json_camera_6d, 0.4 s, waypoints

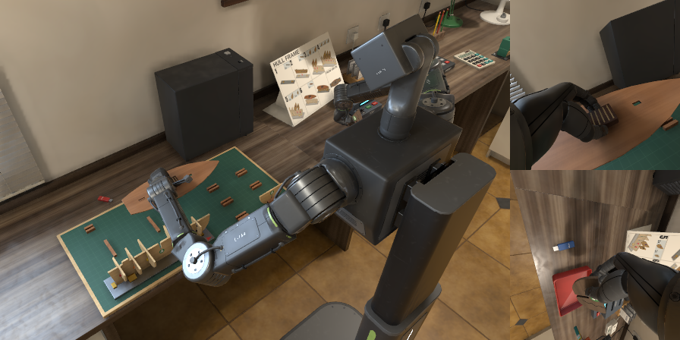R 384 -192 1664, 75 28 60, -65 13 75, 0, tips 13 32 105, 20 44 106, 6 45 106, -8 37 47, -18 35 43. L -280 42 1369, 16 32 93, 59 73 -35, 28, tips 12 -19 105, 19 -60 105, 5 -60 105, -8 -36 47, -18 -35 42. Base. Camera 1135, 0 -73 -68
{"right": {"position": [0.384, -0.192, 1.664], "rotation": [-0.128, 0.952, -0.279, -0.648, 0.133, 0.750], "gripper": 0.000, "thumb": [0.013, 0.032, 0.105], "index": [0.020, 0.044, 0.106], "middle": [0.006, 0.045, 0.106], "ring": [-0.008, 0.037, 0.047], "little": [-0.018, 0.035, 0.043]}, "left": {"position": [-0.280, 0.042, 1.369], "rotation": [0.790, -0.608, 0.077, 0.592, 0.725, -0.352], "gripper": 0.028, "thumb": [0.012, -0.019, 0.105], "index": [0.019, -0.060, 0.105], "middle": [0.005, -0.060, 0.105], "ring": [-0.008, -0.036, 0.047], "little": [-0.018, -0.035, 0.042]}, "base": [0.000, 0.000, 0.000]}

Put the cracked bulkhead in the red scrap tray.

{"right": {"position": [0.384, -0.192, 1.665], "rotation": [-0.127, 0.952, -0.278, -0.647, 0.133, 0.751], "gripper": 0.000, "thumb": [0.016, 0.047, 0.099], "index": [0.018, 0.036, 0.103], "middle": [0.005, 0.038, 0.102], "ring": [-0.008, 0.037, 0.047], "little": [-0.018, 0.035, 0.043]}, "left": {"position": [-0.280, 0.042, 1.369], "rotation": [0.790, -0.609, 0.075, 0.592, 0.725, -0.352], "gripper": 0.014, "thumb": [0.015, -0.045, 0.096], "index": [0.018, -0.045, 0.101], "middle": [0.005, -0.049, 0.101], "ring": [-0.009, -0.036, 0.047], "little": [-0.018, -0.034, 0.043]}, "base": [-0.001, -0.086, -0.001]}
